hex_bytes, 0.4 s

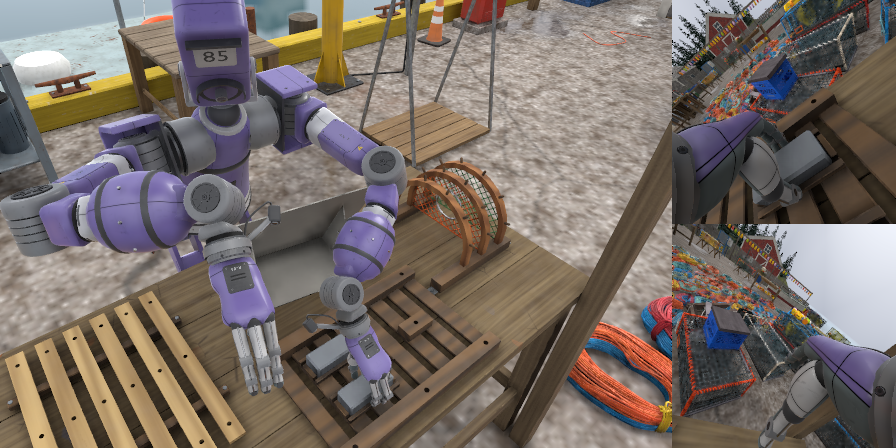R -90 578 406, 8 96 -26, 38 -27 -89, 96, tips 15 -12 123, 21 106 124, 4 106 125, -13 107 122. L 85 924 571, 2 100 3, -62 -1 79, 58, tips 15 -10 125, 24 -83 125, 7 -83 126, -10 -41 66. Base. Camera 962, 1 64 77, 100 -2 0

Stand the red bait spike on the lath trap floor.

8008008008008008000008008008008008008008008008008008008007358505777C3879889A6C8017658008008B38008008B6800800800800800800800
